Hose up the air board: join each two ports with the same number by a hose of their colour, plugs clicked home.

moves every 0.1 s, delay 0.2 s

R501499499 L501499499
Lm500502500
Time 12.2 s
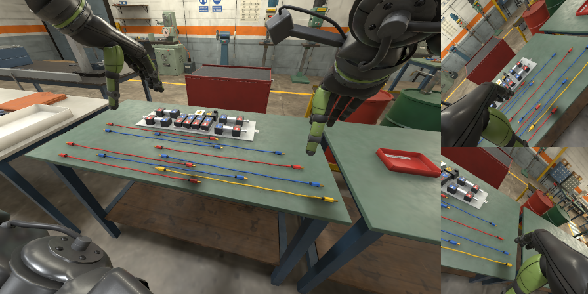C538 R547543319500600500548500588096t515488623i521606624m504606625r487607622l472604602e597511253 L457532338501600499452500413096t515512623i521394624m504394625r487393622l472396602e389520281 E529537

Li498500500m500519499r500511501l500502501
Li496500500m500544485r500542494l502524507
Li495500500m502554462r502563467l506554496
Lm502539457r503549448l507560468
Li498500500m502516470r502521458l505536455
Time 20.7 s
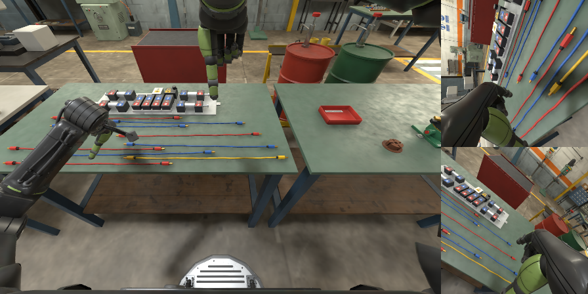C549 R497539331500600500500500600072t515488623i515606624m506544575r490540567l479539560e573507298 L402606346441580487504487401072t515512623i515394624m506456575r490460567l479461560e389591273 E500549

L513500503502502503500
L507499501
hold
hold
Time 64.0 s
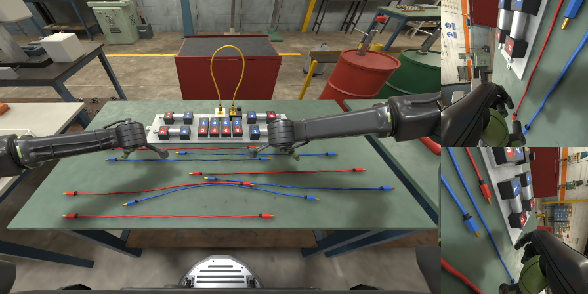C549 R566615348564576495496511599047t515505623i515589624m506543574r490540566l478539559e599539300 L414619348435576493499489401013t517473606i517433608m506457574r490459566l479461560e384557284 E500549

B500531500
B500517500
hold
hold
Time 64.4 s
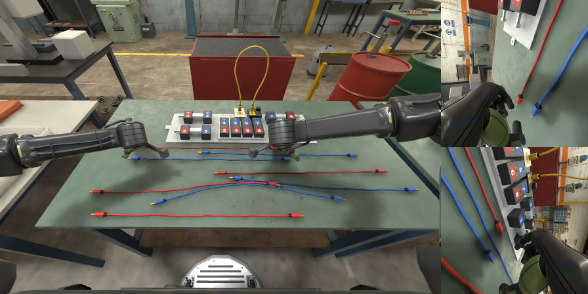C549 R569615348565576495496511599047t515505623i515589624m506543574r490540566l478539559e603539299 L416619348436576493498489401013t517473606i517433608m506457574r490459566l479461560e388557286 E500549

hold
hold
hold
hold
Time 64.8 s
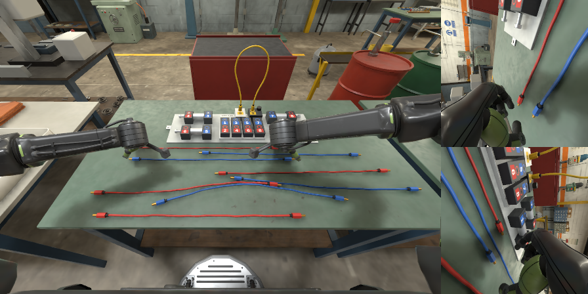C549 R567616348564577495496511599047t515505623i515589624m506543574r490540566l478539559e599539299 L415618348435576493498489401013t517473606i517433608m506457574r490459566l479461560e384557285 E500549

hold
hold
hold
R499505493497501500500
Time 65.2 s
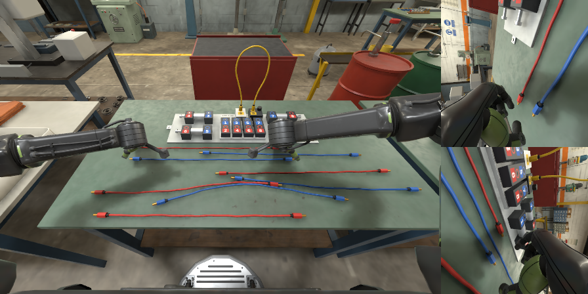C549 R567615348564576495496511599047t515505623i515589624m506543574r490540566l478539559e600539299 L415619348435576493499489401013t517473606i517433608m506457574r490459566l479461560e385557285 E500549

R497510488494503500500
R496515486492503500500
R497517487492503500500
R499515491
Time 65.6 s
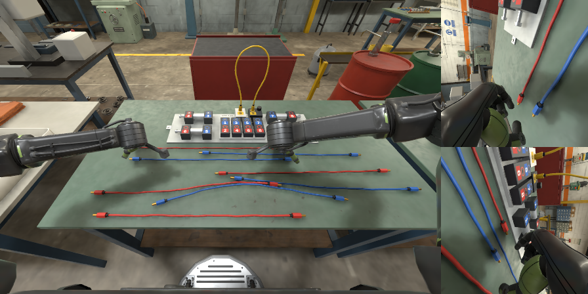C549 R566620344564576487499518598047t515505623i515589624m506543574r490540566l478539559e599541301 L415619348435576493499489401013t517473606i517433608m506457574r490459566l479461560e385557285 E500549

R500511496499501500500
R500508498
R500506500
R500503504
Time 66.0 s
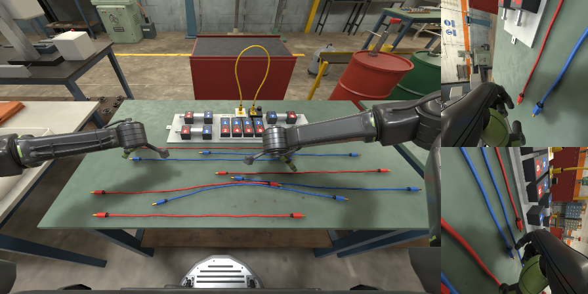C549 R566625342564575482501522598047t515505623i515589624m506543574r490540566l478539559e597544302 L415619348435576493499489401013t517473606i517433608m506457574r490459566l479461560e385557285 E500549

R501500508 L500499499
R501499513
R501499516i500501500
R501499514i500502500
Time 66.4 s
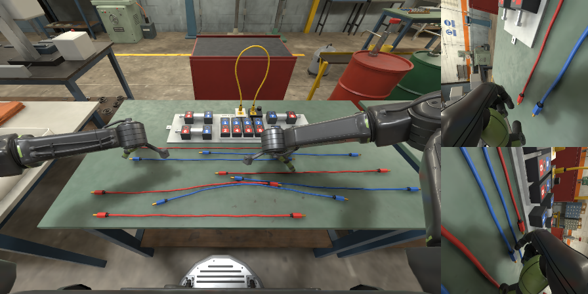C549 R566626345564575483501522598046t515505623i515588624m506543574r490540566l478539559e596545303 L415619348435576493499489401013t517473606i517433608m506457574r490459566l479461560e385557285 E500549

R500498510
R500492504
R502486498501500500500t500501498i500497496
R508490493507500500500t501508492i501488484
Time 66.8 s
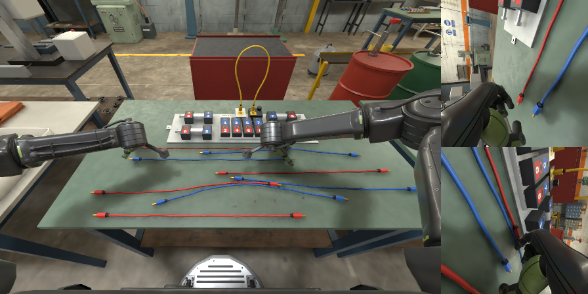C549 R565626350564575482501522597047t515505623i515590624m506543574r490540566l478539559e594545304 L415619348435576493499489401013t517473606i517433608m506457574r490459566l479461560e385557285 E500549

R512499491512500500500t501511484i501488485
R509502493509500500500t501511486i501491490
Rt500509491i501491497
Rt501509497i501494499
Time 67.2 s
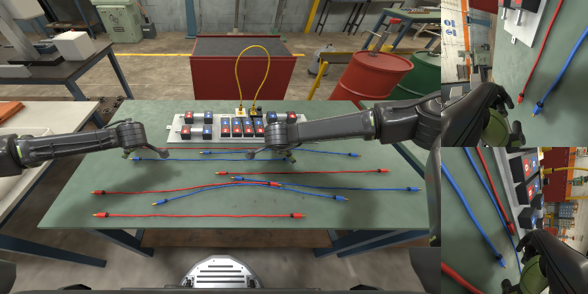C549 R569623348564577491501511599030t516515612i516577609m506543574r490540566l478539559e599544301 L415619348435576493499489401013t517473606i517433608m506457574r490459566l479461560e385557285 E500549

Rt500504499i500495500
Ri500496500
hold
Rt500503500
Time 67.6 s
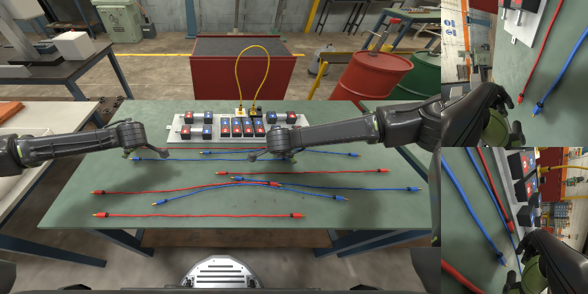C549 R569624348564577492501510599018t517523606i517568608m506543574r490540566l478539559e599544301 L415619348435576493499489401013t517473606i517433608m506457574r490459566l479461560e385557285 E500549

R500501499t501504500
R500505499t501500500i500499500
R500505499500499500500t501503499i501495498m500500499r500501499l501500499
Rt500501500i500499500m499500500r500501500l501500500
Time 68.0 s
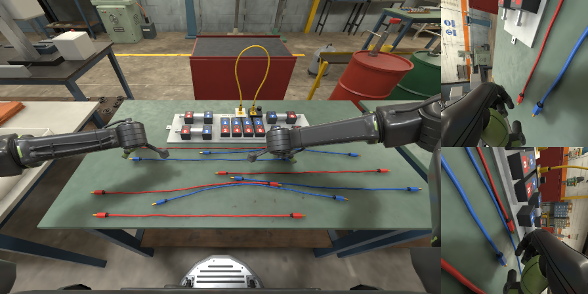C549 R569625348564577492501510599014t517526606i517566608m506543574r490540566l478539559e599545301 L415619348435576493499489401013t517473606i517433608m506457574r490459566l479461560e385557285 E500549

Rt500505499i501497499m500500499r500500499
R501499498t500500501i500503501m500500501r500500501l500500501
hold
Ri499503501 L502504499
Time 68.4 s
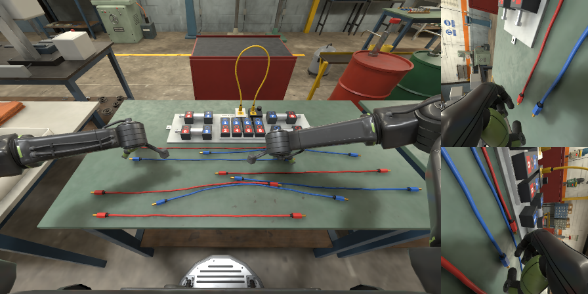C549 R569625348564576492500510599010t517529606i518564607m506543574r490540565l479539559e599545301 L415619348435576493499489401013t517473606i517433608m506457574r490459566l479461560e385557285 E500549

L504512498500499500500
R501501500 L505517497
R501504500500501499500 L505519497501499500500
R501508499 L504517497501499500500
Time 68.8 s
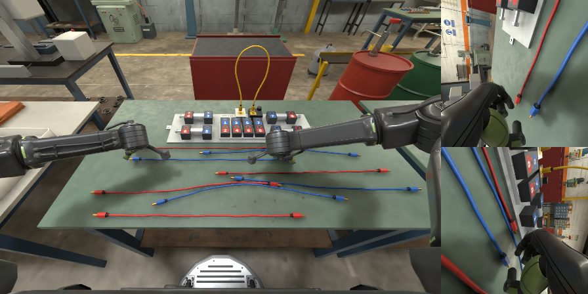C549 R569626348564577492500510599013t517527607i517567608m506543574r490540566l479539560e599545301 L416623348436576492500489401013t517473606i517433608m506457574r490459566l479461560e386559286 E500549

R500510499 L502514498
R500510499 L501511499
R500509499 L501509499
R500506499 L501505499
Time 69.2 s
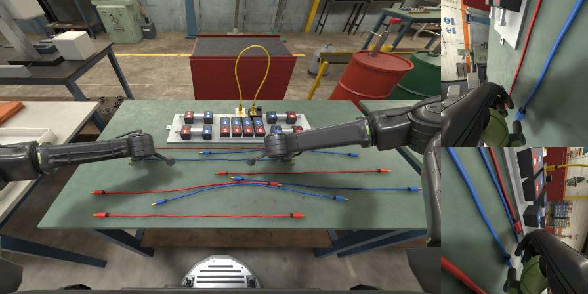C549 R569629348565576491501511599013t517527607i517567608m506543574r490540566l479539560e597548302 L417630347436576492501490401013t517473606i517433608m506457574r490459566l479461560e388563287 E500549

L500502499
hold
R500502498t500501500i500499501 Lt500499500i500501501
Rt500505500i500496501 Lt500495500i500504501
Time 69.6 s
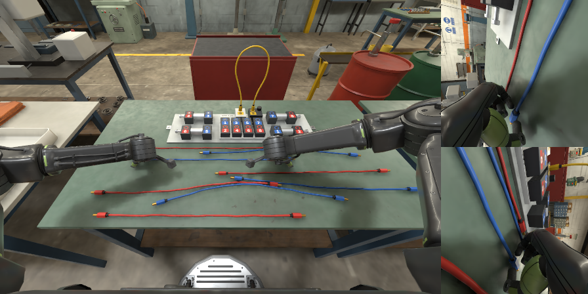C549 R569631349565576492501510600013t517527607i517567607m506543574r490540566l479539560e597549303 L417632348436576492500490400013t517473606i517433607m506457574r490459566l479461560e388563288 E500549

Ri500495501 Li500504501
Ri501495500 Li501505500
Rt500502500i501495500 Lt500498500i501505500
Ri501495500 Li501505500
